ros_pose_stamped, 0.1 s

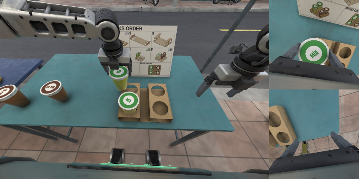R 339 -299 166, 0 -2 -100, 1 -100 2, 110. L 446 89 163, 21 0 -98, 0 -100 0, 91. Base. Head 2 52. Camera 115 3 461, 61 3 -79, 4 -100 0
right_pose: {position: {x: 0.3385, y: -0.2994, z: 0.1664}, orientation: {x: 1.000, y: 0.003, z: 0.002, w: 0.008}}
right_gripper: {position: 0.1100}
left_pose: {position: {x: 0.4462, y: 0.0893, z: 0.1634}, orientation: {x: -0.994, y: 0.002, z: -0.106, w: 0.001}}
left_gripper: {position: 0.0913}
base: {forward: 0.0000, left: 0.0000, turn_left: 0.000}
head: {pan: 0.041, tilt: 0.908}

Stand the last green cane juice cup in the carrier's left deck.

right_pose: {position: {x: 0.3384, y: -0.2995, z: 0.1668}, orientation: {x: 1.000, y: 0.003, z: 0.002, w: 0.007}}
left_pose: {position: {x: 0.4382, y: 0.0494, z: 0.1643}, orientation: {x: -0.994, y: 0.003, z: -0.106, w: 0.000}}
left_gripper: {position: 0.0815}
